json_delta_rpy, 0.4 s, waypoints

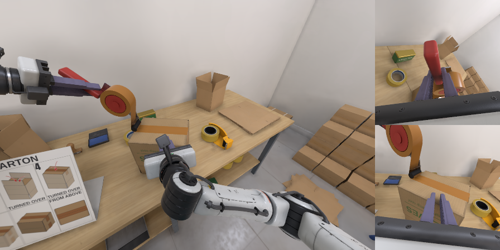R 478 114 249, 86 35 -37, 37 -93 0, 14. L 569 372 399, 75 -50 -44, -2 -68 74, 22. Base. Camera 154 6 590, 78 5 -63, 7 -100 0

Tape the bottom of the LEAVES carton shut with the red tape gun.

{"right": {"position": {"x": 1.0, "y": -0.4, "z": -6.8}, "rotation": {"roll": -0.6, "pitch": 1.0, "yaw": -0.1}}, "left": {"position": {"x": 0.9, "y": 30.5, "z": -16.1}, "rotation": {"roll": -2.2, "pitch": 0.2, "yaw": 0.1}, "grip": 0.00}, "base": {"forward": -0.2, "left": 0.0, "turn_left": 0.0}}
